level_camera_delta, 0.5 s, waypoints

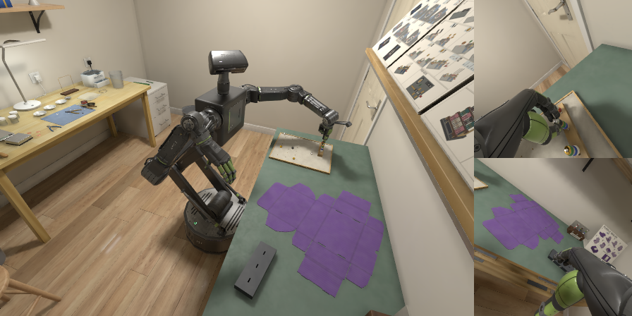R -30 585 680, 0 100 0, 89 0 -45, 96, tips 15 -12 123, 21 106 124, 4 106 125, -13 107 122, -28 104 102. L 596 736 1222, 1 100 1, -38 1 -93, 10, tips 15 -34 124, 24 -59 125, 6 -59 125, -10 -40 66, -21 -39 59. Base. Camera 835, 4 60 80, 100 -6 0

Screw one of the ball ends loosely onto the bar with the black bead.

R499499501 L500499502500622501490t501488497i499505498m500506498r500500496l501500497 B500500500
